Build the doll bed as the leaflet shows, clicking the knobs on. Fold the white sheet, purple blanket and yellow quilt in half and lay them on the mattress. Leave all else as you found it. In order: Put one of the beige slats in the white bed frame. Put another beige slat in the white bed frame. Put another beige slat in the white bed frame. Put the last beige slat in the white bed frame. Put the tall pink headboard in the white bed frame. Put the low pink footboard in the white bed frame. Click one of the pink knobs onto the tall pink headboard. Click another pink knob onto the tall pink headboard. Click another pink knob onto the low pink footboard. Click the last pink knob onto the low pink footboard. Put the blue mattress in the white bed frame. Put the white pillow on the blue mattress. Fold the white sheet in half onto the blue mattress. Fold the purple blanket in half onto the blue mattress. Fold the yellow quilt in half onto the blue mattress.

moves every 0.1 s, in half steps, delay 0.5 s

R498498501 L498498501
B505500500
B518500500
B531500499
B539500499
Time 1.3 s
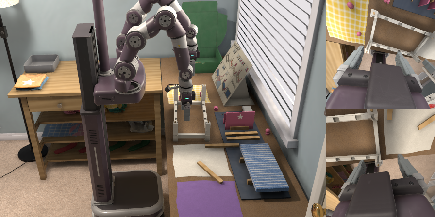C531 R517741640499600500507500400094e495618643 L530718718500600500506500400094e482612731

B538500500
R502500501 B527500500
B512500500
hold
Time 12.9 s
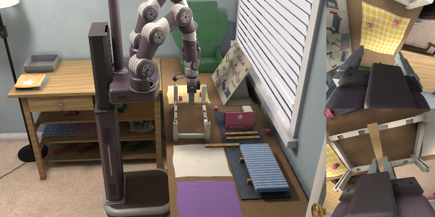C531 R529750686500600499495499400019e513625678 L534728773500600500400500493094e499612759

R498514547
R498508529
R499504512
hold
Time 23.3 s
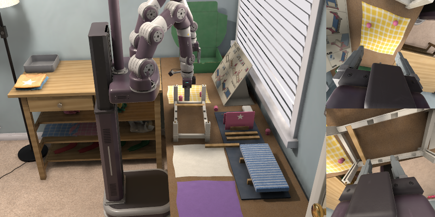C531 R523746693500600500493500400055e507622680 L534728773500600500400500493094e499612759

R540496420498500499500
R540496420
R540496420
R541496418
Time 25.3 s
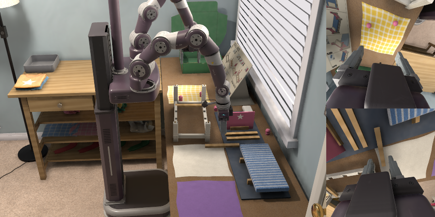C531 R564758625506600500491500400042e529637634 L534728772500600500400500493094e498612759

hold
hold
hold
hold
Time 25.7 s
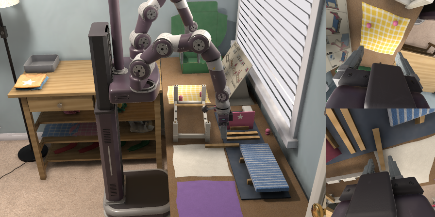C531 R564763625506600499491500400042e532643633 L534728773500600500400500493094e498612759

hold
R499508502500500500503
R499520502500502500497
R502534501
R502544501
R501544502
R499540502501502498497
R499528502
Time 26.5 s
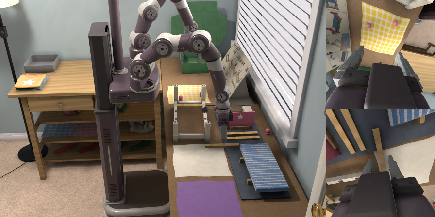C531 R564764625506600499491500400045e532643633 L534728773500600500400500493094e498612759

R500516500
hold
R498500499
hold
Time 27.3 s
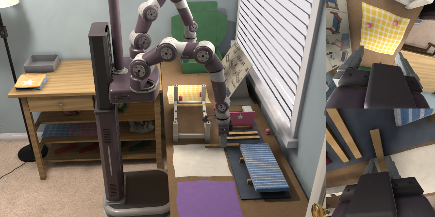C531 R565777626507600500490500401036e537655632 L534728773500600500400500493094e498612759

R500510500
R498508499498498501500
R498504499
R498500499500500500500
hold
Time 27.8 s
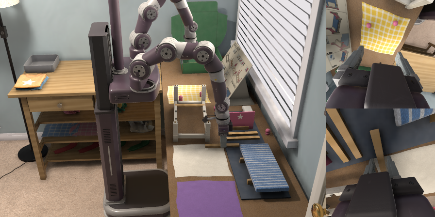C531 R565778626507600500490500401036e537656632 L534728773500600500400500493094e498612759

hold
R498500499500500500464
hold
hold
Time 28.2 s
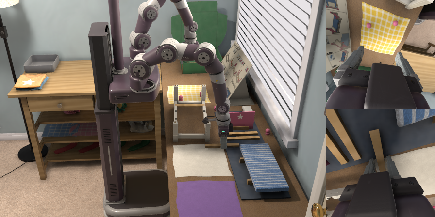C531 R565780625506600499491499400036e538658632 L534728773500600500400500493094e498612759

hold
hold
hold
R498482501
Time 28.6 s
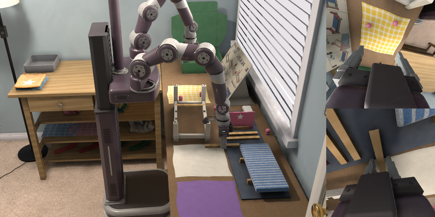C531 R565780625506600499490499400021e538658632 L534728773500600500400500493094e498612759

R498464501
R498442501
R496426501
R491414504
R486412505501498504500
R479412507502496509500
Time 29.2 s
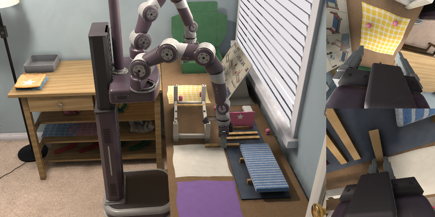C531 R565779625506600499490499400019e537656632 L534728773500600500400500493094e498612759

R474418512502496509500
R468434527502496507500
R462454541500498506500
R456474556501498504500
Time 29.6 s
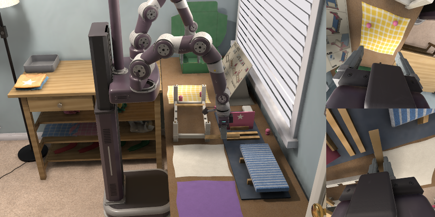C531 R564764626507600499490499400019e533643634 L534728773500600500400500493094e498612759

R452490570
R450498576
R448500577502498501500
R450502578
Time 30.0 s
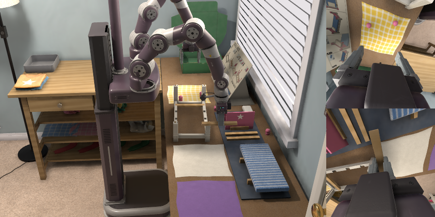C531 R559747629502600500493500400019e524629637 L534728773500600500400500493094e498612759

R452504578
R457508582
R463514583
R469520583
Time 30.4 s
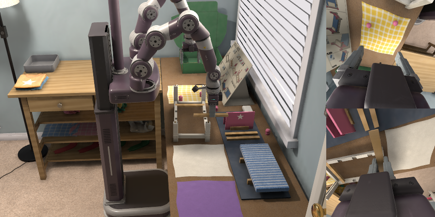C531 R549744643501600499494499400019e520624646 L534728773500600500400500493094e499612759

R473522584502498501500
R473524586
R473524584
R475528578
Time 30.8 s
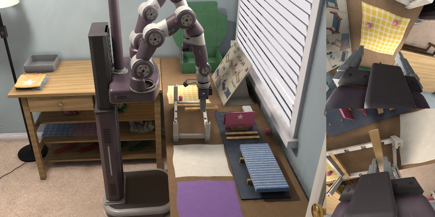C531 R540745660501600499495499400019e516622657 L534728773500600500400500493094e499612759

R479534571
R483544554e513540553 Le498500499
R489548534
R495540519
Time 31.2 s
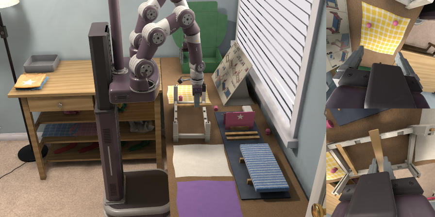C531 R535750678501600499496499400019e515626671 L534728773500600500400500493094e499612759

R496526507502500501500
R496512501
hold
hold
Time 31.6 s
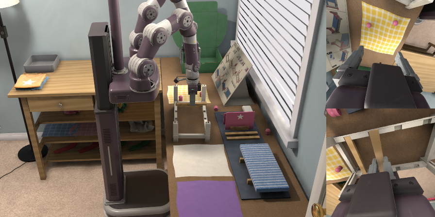C531 R531757693501600499496499400019e515633684 L534728773500600500400500493094e498612759

hold
hold
hold
hold
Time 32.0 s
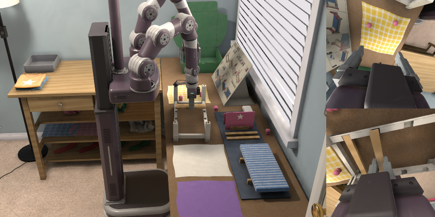C531 R530764696500600500496500400019e518639688 L534728773500600500400500493094e498612759

R499500496
hold
hold
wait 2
R498500499
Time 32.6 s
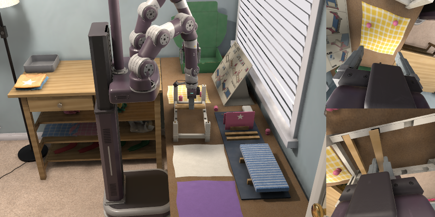C531 R530764696500600500496500400019e518639688 L534728773500600500400500493094e498612759

R498504499
R497506497
R497508497
R499508498
R499508498
R497508497
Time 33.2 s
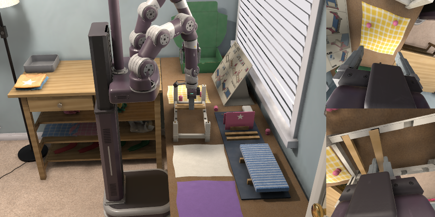C531 R530764696500600500496500400019e518639688 L534728773500600500400500493094e498612759

R497510497
R499510498
R499508498
R498508499
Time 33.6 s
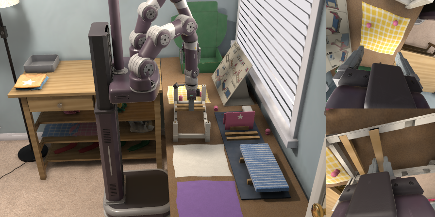C531 R530766696500600500496500400019e518641688 L534728773500600500400500493094e498612759

R499498498
R499496498
hold
hold
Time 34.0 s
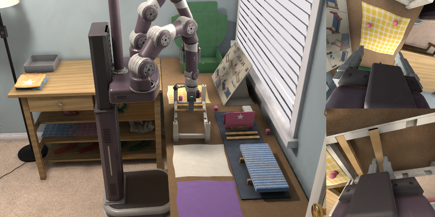C531 R530769695500600500496500400019e519643689 L534728773500600500400500493094e498612759

hold
hold
hold
R499500498
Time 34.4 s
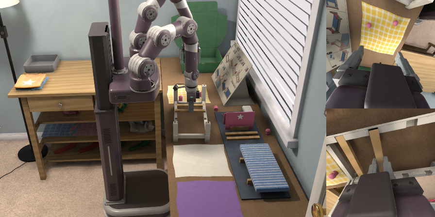C531 R530769695500600500496500400019e519643689 L534728773500600500400500493094e498612759

R499502498
hold
hold
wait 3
R498500499
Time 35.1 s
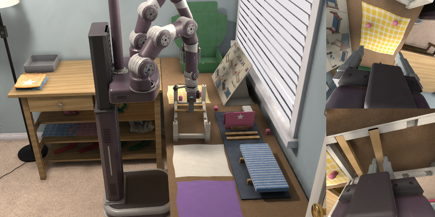C531 R530769695500600500496500400019e519644689 L534728773500600500400500493094e498612759

R498498499
R498500499
R500502500
R500504500
R500506500
R498496499
hold
R499496498500500500500
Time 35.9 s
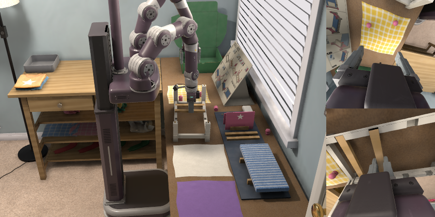C531 R530769695500600500496500400019e519644689 L534728773500600500400500493094e498612759

hold
hold
hold
R500502500
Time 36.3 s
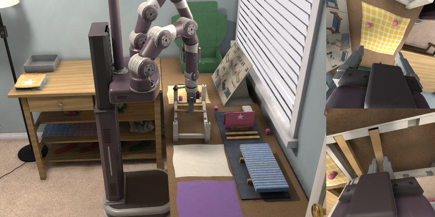C531 R530770696500600500496500400019e519644689 L534728773500600500400500493094e498612759

hold
R498502499
hold
hold
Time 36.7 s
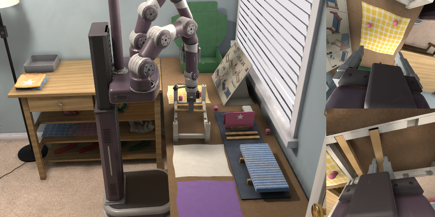C531 R530769695500600500496500400019e519644689 L534728773500600500400500493094e498612759

hold
R499498498
hold
hold
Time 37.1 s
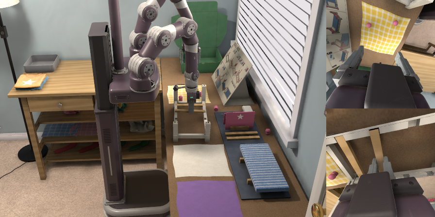C531 R530770696500600500496500400019e520644689 L534728773500600500400500493094e498612759

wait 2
R501498498
R501500498
R499502498
R499504498
R498504499
R498504499
R499498498
hold
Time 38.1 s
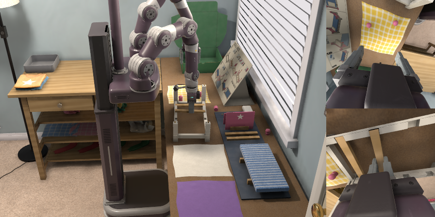C531 R530770696500600500496500400019e520645689 L534728773500600500400500493094e498612759

hold
hold
R498498499
hold
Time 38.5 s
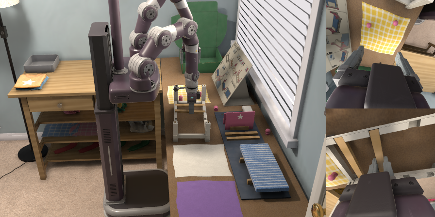C531 R530771696500600500495500400019e520645689 L534728773500600500400500493094e498612759

hold
hold
hold
R499500498
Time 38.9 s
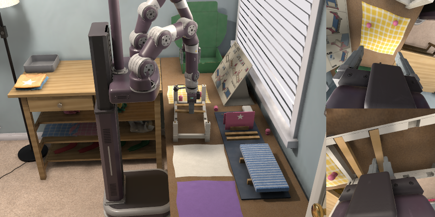C531 R530771695500600500496500400019e520645689 L534728773500600500400500493094e498612759

hold
R498502499
hold
R499502498
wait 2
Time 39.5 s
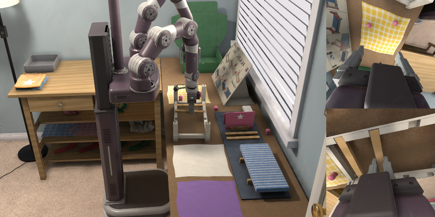C531 R530771696500600500496500400019e520645689 L534728773500600500400500493094e498612759

hold
hold
hold
hold
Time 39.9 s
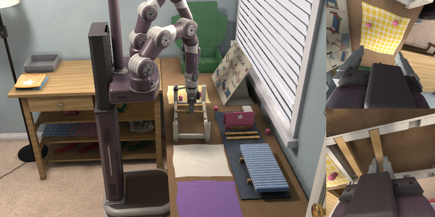C531 R530771696500600500496500400019e520645689 L534728773500600500400500493094e498612759

R496502499502500501500e509500506 Le498500499
R496502499501500498500e518500517
R497504497499500496500e518502519 Le498500499
R497506497498500493500
R497506497498500493500
R498502499499500496500
R499500498501500498500
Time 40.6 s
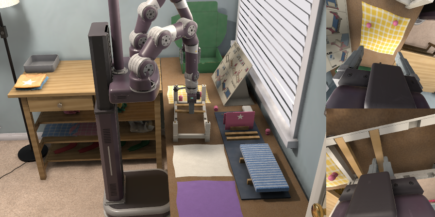C531 R530771696501600500495500400019e521645689 L534728773500600500400500493094e498612759

hold
hold
hold
hold
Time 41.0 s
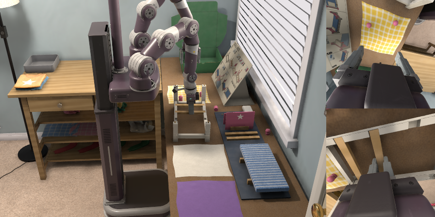C531 R530772696505600500495500400019e523646693 L534728773500600500400500493094e498612759

hold
R499502498501500498521
hold
hold
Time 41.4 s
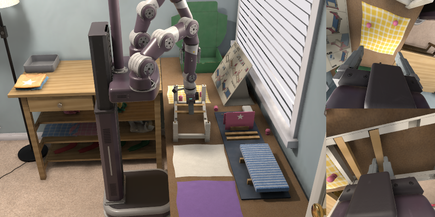C531 R530772696505600500495500400019e523646693 L534728773500600500400500493094e498612759

hold
hold
hold
R496484499499500504500 Le489510495
R496468499500500508500
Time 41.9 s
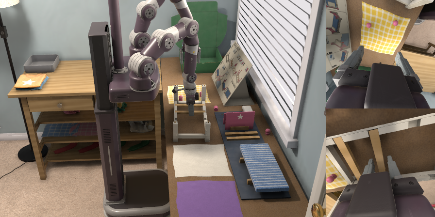C531 R530772695505600500495500400040e523646693 L534728773500600500400500493094e498612759

R500456494
R503458490501500504500
hold
hold
hold
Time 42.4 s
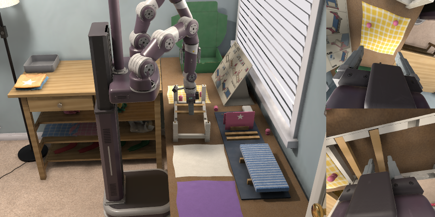C531 R530770696504600500495500400040e522645693 L534728773500600500400500493094e497613758

hold
hold
hold
R499498498500500500500
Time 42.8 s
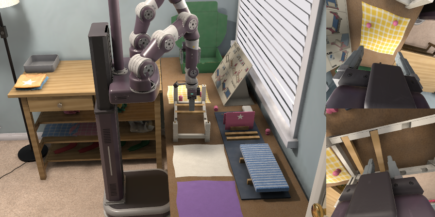C531 R530764695501600501495501400040e521638689 L534728773500600500400500493094e497613758

R505488495502500501500
R515470490504498501500
R524452480505498504500e492462454 Le502500501
R528440466503498503500
R528436452499496502500
R527440445
